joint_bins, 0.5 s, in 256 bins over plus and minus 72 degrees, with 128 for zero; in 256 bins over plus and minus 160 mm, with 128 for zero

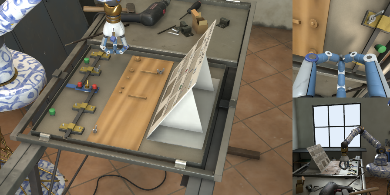R joints 2 41 50 99 -37 58 -104, 457 267 949, 1 0 -100, -97 24 -1, 8, tips 0 -14 133, 10 7 132, -8 5 132. Torso joints 543. Base. Camera 1014 -1362 2024, -20 77 -61, 97 26 1

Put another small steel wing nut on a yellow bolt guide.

127 126 132 138 124 123 121 0 128 128 128 128 128 128 128 128 128 128 128 128 128
